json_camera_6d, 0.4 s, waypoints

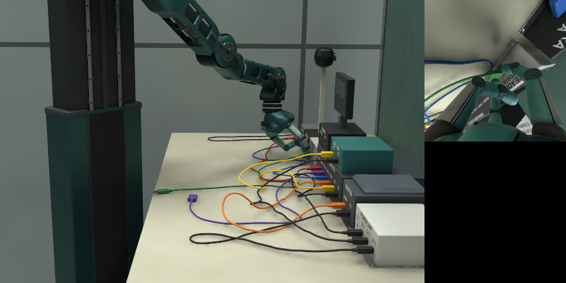R 271 34 1828, 63 78 2, 77 -62 -14, 32, tips 0 29 106, 19 11 152, -19 11 153. Base. Camera 480, 1 -97 -23
{"arm": {"position": [0.271, 0.034, 1.828], "rotation": [0.093, -0.107, 0.990, 0.770, -0.622, -0.140], "gripper": 0.032, "thumb": [0.000, 0.029, 0.106], "index": [0.019, 0.011, 0.152], "middle": [-0.019, 0.011, 0.153]}, "base": [0.000, 0.000, 0.000]}

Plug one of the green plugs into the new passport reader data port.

{"arm": {"position": [0.265, 0.039, 1.826], "rotation": [0.012, -0.214, 0.977, 0.768, -0.623, -0.146], "gripper": 0.031, "thumb": [0.000, 0.029, 0.106], "index": [0.018, 0.011, 0.152], "middle": [-0.019, 0.011, 0.152]}, "base": [0.000, 0.000, 0.000]}
